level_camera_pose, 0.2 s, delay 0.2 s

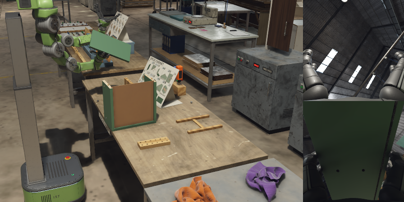R -307 564 2376, 48 -73 -49, -4 54 -84, 126, tips 18 -85 139, 18 86 138, -18 86 138, -18 -86 139. L -343 363 2732, 30 -93 -21, 89 36 -30, 126, tips 19 99 128, 18 -99 131, -18 -100 131, -18 100 130. Base. Camera 988, 0 39 92, 100 0 0
R423641844548427451496554416126t500500500i500500500m500500500r500500500 L414591933530407479589536470126t500500500i500500500m500500500r500500500 B500500500

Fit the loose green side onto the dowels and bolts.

R422640845545423454499551414126t500533510i500447511m500447511r500550511 L415595931537411472586544473126i500499499m500500499
